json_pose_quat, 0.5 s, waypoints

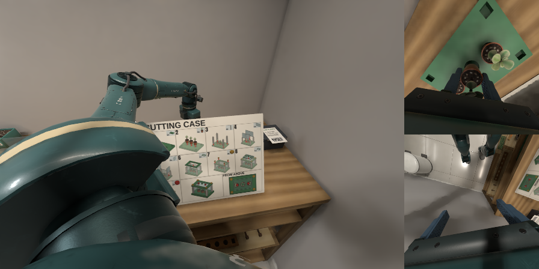R 329 -125 383, 0 0 -100, 0 100 0, 110. L 426 620 70, 0 0 -100, 4 -100 0, 44. Base. Head 53 38. Camera 82 69 542, 47 62 -62, 80 -61 0
{"right": {"position": [0.329, -0.125, 0.383], "rotation": [0.000, 0.000, 1.000, 0.000], "gripper": 0.110}, "left": {"position": [0.426, 0.620, 0.070], "rotation": [0.001, -1.000, -0.022, 0.002], "gripper": 0.044}, "base": [0.000, 0.000, 0.000], "head": [0.920, 0.671]}

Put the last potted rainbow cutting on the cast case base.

{"right": {"position": [0.329, -0.126, 0.383]}, "left": {"position": [0.427, 0.619, 0.060], "rotation": [-0.002, -1.000, -0.018, -0.002], "gripper": 0.042}}
